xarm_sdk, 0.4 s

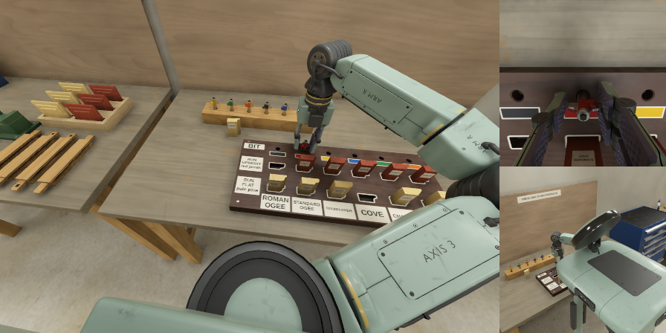R 672 -98 56, -4 -2 -100, 2 -100 2, 36. Base. Head 9 52. Camera 230 11 472, 61 9 -78, 15 -99 0
arm.set_servo_cartesian([671.8, -98.1, 56.3, 179.1, 2.5, 1.2])
arm.set_gripper_position(251)
base.move(0.0, 0.0, 0.0)
head.move(8.6, 51.6)

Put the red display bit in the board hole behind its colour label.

arm.set_servo_cartesian([671.9, -98.1, 55.3, 179.1, 2.8, 1.2])
arm.set_gripper_position(358)
base.move(0.2, -0.3, 0.0)
